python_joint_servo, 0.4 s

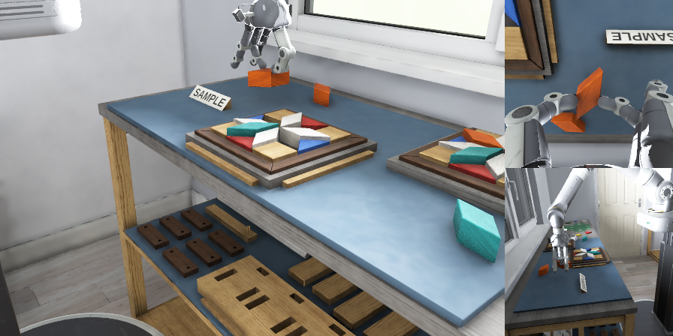R joints 0 49 5 94 -18 43 -89, 649 37 105, 1 0 -100, 7 100 0, 32, tips 0 -30 158, 30 108 170, 0 25 160, -30 106 170. Torso joints 859. Base. Camera -117 -844 375, 57 71 -42, 78 -63 0
arm.servo_j([0.003, 0.856, 0.089, 1.633, -0.307, 0.758, -1.556])
arm.gripper.move(0.032)
arm.move_thumb(0.000, -0.030, 0.158)
arm.move_index(0.030, 0.108, 0.170)
arm.move_middle(0.000, 0.025, 0.160)
arm.move_ring(-0.030, 0.106, 0.170)
torso.move(0.859)
base.move(0.000, 0.000, 0.000)

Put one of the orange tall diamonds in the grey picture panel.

arm.servo_j([0.009, 0.715, -0.065, 1.841, -0.105, 0.683, -1.183])
arm.gripper.move(0.018)
arm.move_thumb(0.000, -0.025, 0.156)
arm.move_middle(0.000, 0.017, 0.157)
arm.move_ring(-0.030, 0.097, 0.175)
